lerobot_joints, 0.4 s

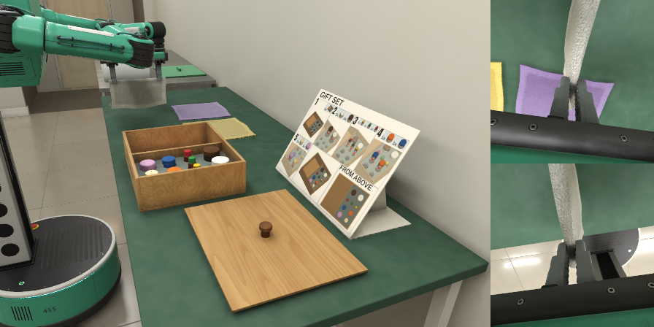R joints 78 -2 -87 105 -102 97 -75, 384 145 180, 1 0 -100, 2 -100 0, 10. L joints 76 35 -77 101 -101 96 64, 583 143 179, 0 0 -100, -1 100 0, 9. Torso joints 673. Base. Camera 315 -1589 544, 34 84 -42, 93 -37 1
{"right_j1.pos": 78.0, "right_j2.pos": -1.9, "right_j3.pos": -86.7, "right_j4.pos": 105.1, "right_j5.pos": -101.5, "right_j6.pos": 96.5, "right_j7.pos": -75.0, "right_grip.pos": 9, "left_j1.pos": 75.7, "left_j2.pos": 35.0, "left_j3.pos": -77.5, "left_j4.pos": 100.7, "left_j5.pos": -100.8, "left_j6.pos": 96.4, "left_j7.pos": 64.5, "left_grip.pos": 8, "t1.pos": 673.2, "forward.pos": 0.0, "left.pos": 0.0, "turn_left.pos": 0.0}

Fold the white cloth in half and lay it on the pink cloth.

{"right_j1.pos": 79.4, "right_j2.pos": -2.1, "right_j3.pos": -85.2, "right_j4.pos": 105.3, "right_j5.pos": -99.7, "right_j6.pos": 97.7, "right_j7.pos": -74.7, "right_grip.pos": 5, "left_j1.pos": 77.1, "left_j2.pos": 34.9, "left_j3.pos": -76.7, "left_j4.pos": 100.9, "left_j5.pos": -99.4, "left_j6.pos": 97.9, "left_j7.pos": 64.7, "left_grip.pos": 4, "t1.pos": 673.1, "forward.pos": 0.0, "left.pos": 0.2, "turn_left.pos": 0.0}
